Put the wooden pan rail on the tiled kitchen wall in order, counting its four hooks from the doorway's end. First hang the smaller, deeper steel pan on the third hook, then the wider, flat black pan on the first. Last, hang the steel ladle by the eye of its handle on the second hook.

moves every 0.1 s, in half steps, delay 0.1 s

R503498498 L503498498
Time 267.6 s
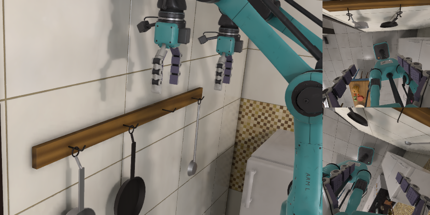C515 R555565568500600500535500594116e635541514 L508554496500600500534500594116e583540446

R503500501501500502500 L501500497501500502500
R502504506502500503494 L498506497502500503494
R501514516503502508500 L488520493503502508500
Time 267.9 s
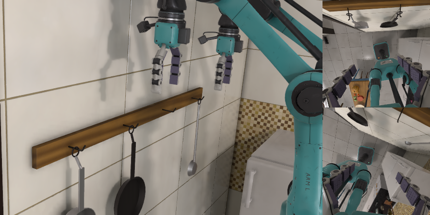C515 R555565568500600500535500594116e635541514 L508554496500600500534500594116e583540445

R499528532505502511487 L477540491505502511493
R497546550508502516500 L462562486508504519500
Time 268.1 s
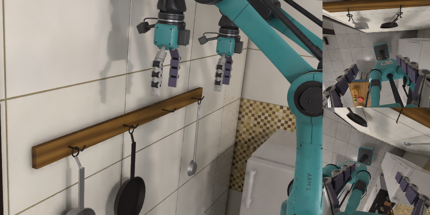C515 R555566570498600501535500594110e636541514 L507556495499600501534500594110e584540444

R494562568513504523491 L449582483512504526490
R493572584514504529500 L440594482514506532500
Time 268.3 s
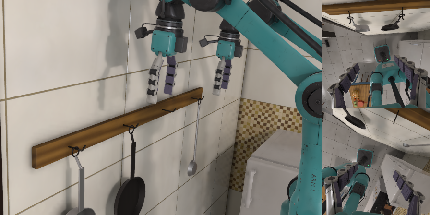C515 R555570573494600502535500594103e637541512 L504560495494600502535500594103e588540442

R492578594516506535491 L437600481517506537491
R495580601518506538500 L434602479520506542500
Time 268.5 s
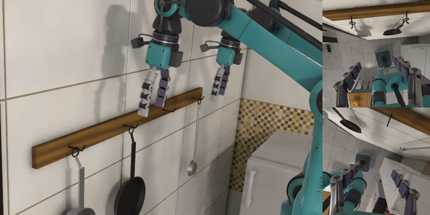C515 R554576580487599506537499593094e638542509 L499569494486599507537499593093e594540438

R495578606521506539492 L431602478520506545492
R497574609522506541500 L430600477520508545500
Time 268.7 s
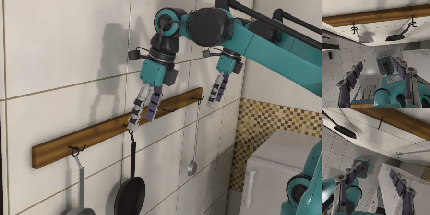C515 R553583588476597510538500592085e639543505 L493577492476596512539498592084e600540435

R497572612522508541491 L430598477520508545493
R501568614521508543500 L431594476521508546500
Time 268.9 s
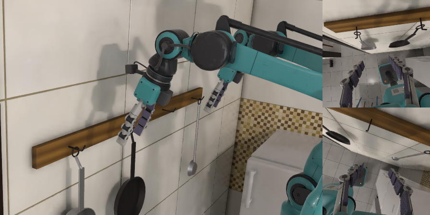C515 R552590598466593516539499592077e638543503 L487586490464591518541498591076e606541433

R505564617521508543492 L434588476521506546495
R510558618523508542500 L443578475520506545500
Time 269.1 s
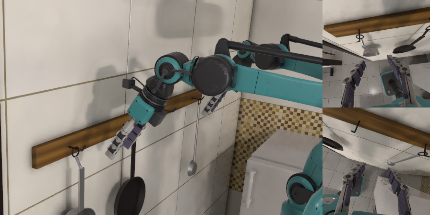C515 R552596607455587522542499591067e635543502 L481595489453585525544498590069e610542432

R516552619523508542494 L450568475519506543497
R520546614522508541500 L461558477516506540500
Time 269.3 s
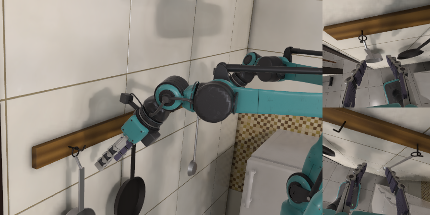C515 R552601617445579528544499590059e632542503 L476602487443576531546498589063e612542432

R522540607519508540496 L470546479515504533500
R523532593519508536500 L479532483511504524500
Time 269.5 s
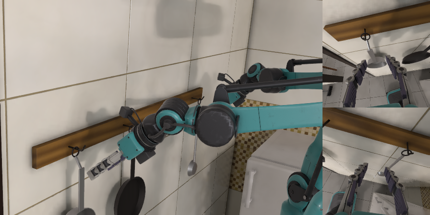C515 R553606627436569533545499589053e628541507 L472608485436567536548499588060e613542433

R522524577515506531500 L486520485507502514500
R519516555511504521500 L493508490503500508500
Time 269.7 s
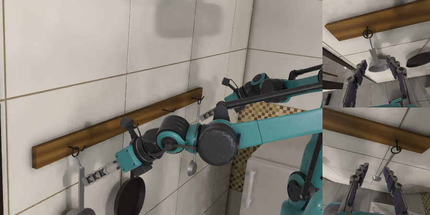C515 R555609636430560538547500588048e625540514 L470612484431560539549499587060e612542434

R513508534507504514500 L498502494
R508504516504502507500
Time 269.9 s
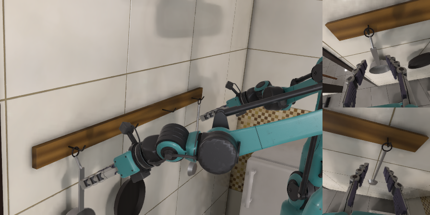C515 R556611642426553541548500587048e624540519 L469613483429558541549499587060e611542435

hold
hold
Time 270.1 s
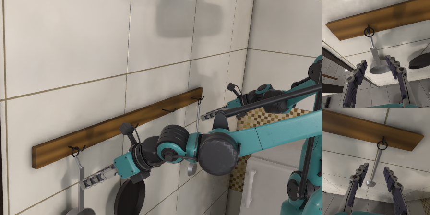C515 R557612644424550542549500587048e623540522 L469613483429557540549500587060e611542435

hold
hold
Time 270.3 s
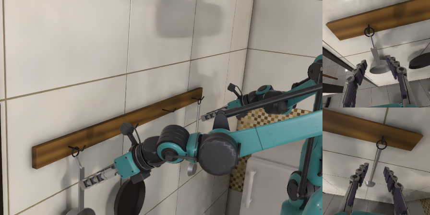C515 R557612644424550543549500587048e623540522 L469613483429557540549500587060e611542435

hold
R502494496 L502496496
R504492495 L504494495
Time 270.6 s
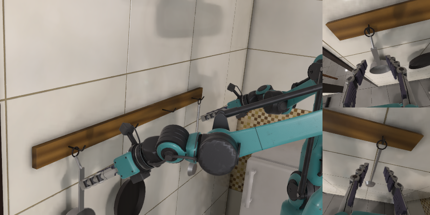C515 R557612644425550543549500587048e623540522 L469613483429558540549500587060e611542435

hold
hold
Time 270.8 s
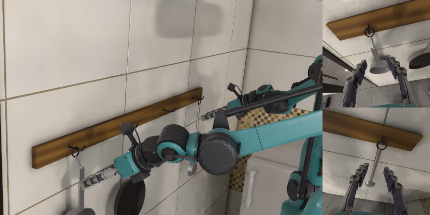C515 R557612644425550543549500587048e623540522 L469613483429558540549500587060e611542435

R502496496
hold
hold
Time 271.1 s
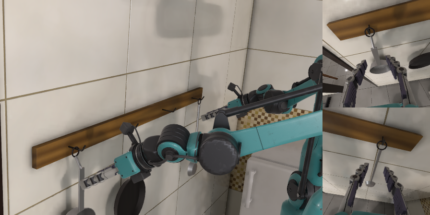C515 R557612644425550543549500587048e623540521 L469613483429558540549500587060e612542435

L497498499500502500497
L492500503501502502493
L479506509
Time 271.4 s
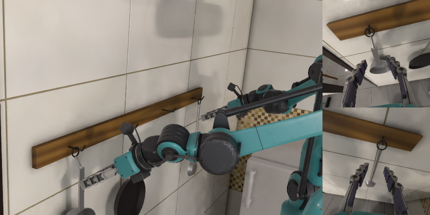C515 R557612644425550543549500587048e623540521 L469613483429558540549500587060e611542435

L468510516500500500495
L459512522500500500500
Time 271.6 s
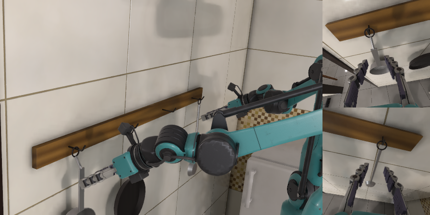C515 R557612644425550543549500587048e623540521 L467613483429557541550500587053e609541435

L458512523500500500497
L463508520
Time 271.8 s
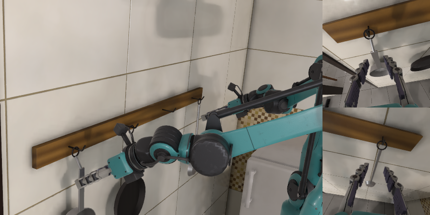C515 R557612644425550543549500587048e623540521 L464614485429557541550500587047e605541436

L469506515
L481502510
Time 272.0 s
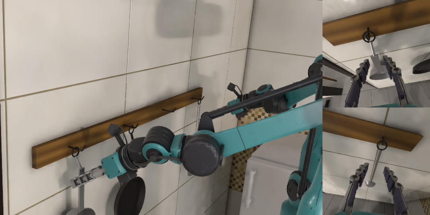C515 R557612644425550543549500587048e623540521 L460616488429557541550500587044e600540437

L487500506
L494498502
